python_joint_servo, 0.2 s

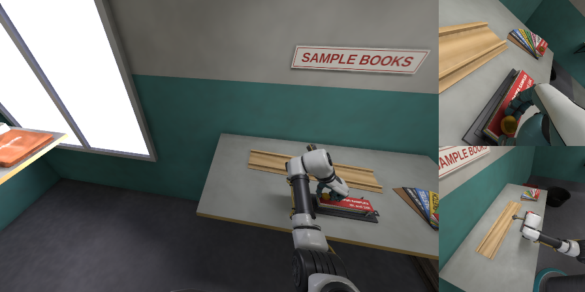R joints 35 2 69 -36 -99 80, 535 -353 66, 0 0 -100, 4 -100 0, 30, tips 16 23 125, 24 69 126, 6 68 126, -10 42 57, -22 41 51. Torso joints 409. Base. Camera 81 9 662, 76 11 -64, 14 -99 0
arm.servo_j([0.605, 0.036, 1.210, -0.623, -1.728, 1.388])
arm.gripper.move(0.030)
arm.move_thumb(0.016, 0.023, 0.125)
arm.move_index(0.024, 0.069, 0.126)
arm.move_middle(0.006, 0.068, 0.126)
arm.move_ring(-0.010, 0.042, 0.057)
arm.move_little(-0.022, 0.041, 0.051)
torso.move(0.409)
base.move(0.000, 0.000, 0.000)

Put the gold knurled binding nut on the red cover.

arm.servo_j([0.463, 0.088, 1.460, -0.466, -1.549, 0.941])
arm.gripper.move(0.032)
arm.move_thumb(0.015, 0.023, 0.124)
arm.move_index(0.024, 0.071, 0.125)
arm.move_middle(0.007, 0.070, 0.126)
arm.move_ring(-0.010, 0.041, 0.062)
arm.move_little(-0.021, 0.039, 0.056)
